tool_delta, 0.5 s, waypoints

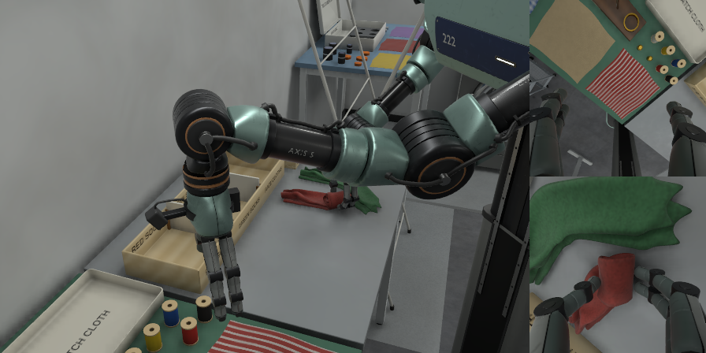R 200 768 1225, -11 97 24, 38 26 -89, 44, tips 0 -31 146, 12 30 147, -12 30 147. L -78 488 573, 0 100 0, -34 0 94, 126, tips 0 75 145, 12 -74 147, -12 -74 147. Base. Camera 800, -1 50 87, 100 1 0

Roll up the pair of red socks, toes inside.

R500500502514500500499t500500500i500500500m500500500 L500500500 B500500500
